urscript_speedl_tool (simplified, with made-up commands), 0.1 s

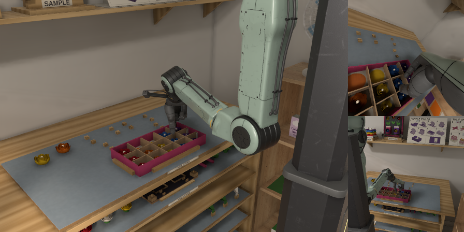R -4 554 1133, 0 100 0, 11 0 99, 13, tips 19 33 149, 20 79 150, 8 52 89, -13 49 80. Base. Camera 1506, 0 41 91, 100 0 0

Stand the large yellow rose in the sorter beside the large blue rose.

speedl(in_tool([0.212, -0.058, 0.003, 0.00, 0.01, -0.53]), a=5)
rq_move(193)
set_thumb([-0.010, -0.034, 0.000])
set_index([-0.004, 0.034, 0.000])
set_middle([0.000, 0.000, 0.000])
set_ring([0.000, 0.000, 0.000])
set_base([0.000, 0.000, 0.00])
